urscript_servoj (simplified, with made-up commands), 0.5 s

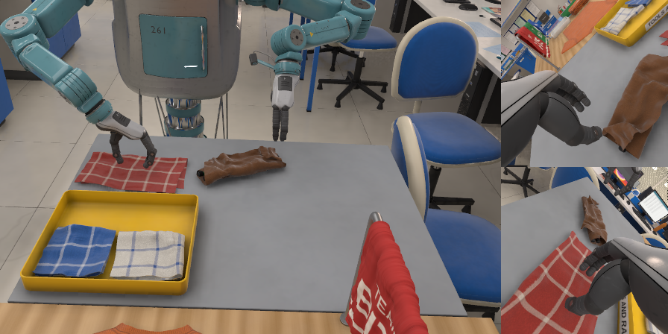R joints 78 26 -81 75 99 -56 -48, 536 -49 39, 0 1 -100, 6 100 1, 52, tips 15 13 124, 21 80 125, 4 80 125. L joints 65 72 -64 126 46 -67 58, 485 306 113, 3 0 -100, -100 -1 -3, 40, tips 15 -19 124, 21 -74 126, 4 -74 126. Torso joints 270. Base. Camera 1495 225 685, -83 2 -56, -1 100 5
right: servoj([1.3552, 0.4510, -1.4161, 1.3105, 1.7239, -0.9801, -0.8320])
right: rq_move(117)
right: set_thumb([0.015, 0.013, 0.124])
right: set_index([0.021, 0.080, 0.125])
right: set_middle([0.004, 0.080, 0.125])
left: servoj([1.1292, 1.2640, -1.1236, 2.1959, 0.7982, -1.1684, 1.0184])
left: rq_move(149)
left: set_thumb([0.015, -0.019, 0.124])
left: set_index([0.021, -0.074, 0.126])
left: set_middle([0.004, -0.074, 0.126])
set_torso([0.270])
set_base([0.000, 0.000, 0.0000])

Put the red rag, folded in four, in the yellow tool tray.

right: servoj([1.3366, 0.4422, -1.4171, 1.2903, 1.7171, -0.9685, -0.8476])
right: rq_move(116)
right: set_index([0.021, 0.081, 0.125])
right: set_middle([0.004, 0.081, 0.125])
left: rq_move(150)
left: set_thumb([0.015, -0.018, 0.124])
left: set_index([0.021, -0.075, 0.125])
left: set_middle([0.004, -0.074, 0.125])
